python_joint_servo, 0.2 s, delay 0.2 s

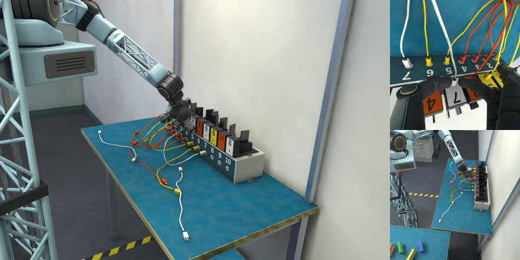R joints -45 92 -52 111 -32 -60 14, 744 26 944, 55 14 -83, 22 93 30, 12, tips 0 -18 159, 30 101 173, 0 16 161, -30 100 173. Torso joints 843. Camera -369 -868 1493, 74 56 -37, 61 -79 4
arm.servo_j([-0.790, 1.600, -0.914, 1.936, -0.564, -1.052, 0.248])
arm.gripper.move(0.012)
arm.move_thumb(0.000, -0.018, 0.159)
arm.move_index(0.030, 0.101, 0.173)
arm.move_middle(0.000, 0.016, 0.161)
arm.move_ring(-0.030, 0.100, 0.173)
torso.move(0.843)

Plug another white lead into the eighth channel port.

arm.servo_j([-0.764, 1.630, -0.978, 1.988, -0.675, -1.236, 0.096])
arm.gripper.move(0.014)
arm.move_thumb(0.000, -0.019, 0.158)
arm.move_index(0.030, 0.123, 0.158)
arm.move_middle(0.000, 0.018, 0.160)
arm.move_ring(-0.030, 0.124, 0.158)
